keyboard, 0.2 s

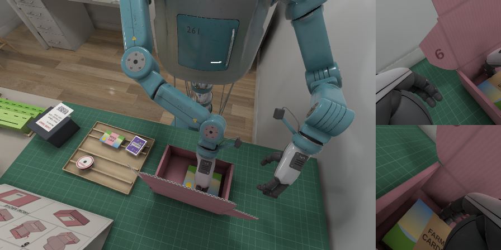R 60 612 138, -1 100 0, -29 0 -96, 85, tips 15 -2 125, 21 97 125, 4 98 125. L 227 501 133, -23 97 8, 30 0 95, 59, tips 15 -9 124, 21 -84 125, 4 -84 125. Base. Camera 630, 1 86 52, 100 -1 0

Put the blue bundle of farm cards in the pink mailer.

R> x15 thumb -1 -6 0 index 0 4 -1 middle 0 1 0
